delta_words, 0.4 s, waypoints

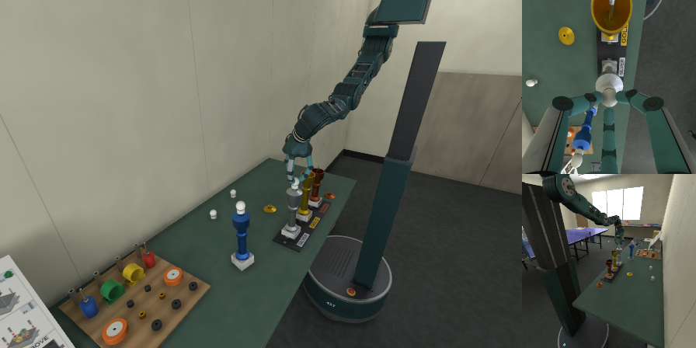R 124 422 770, 0 100 0, 49 0 -87, 23, tips 0 -20 153, 18 10 153, -17 10 153. Base. Camera 697, 0 47 88, 100 -1 0

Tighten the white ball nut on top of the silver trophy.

R right 1 up 1 away 1 ccw 44 close 3t500500500i496498499m500500500 B501500500
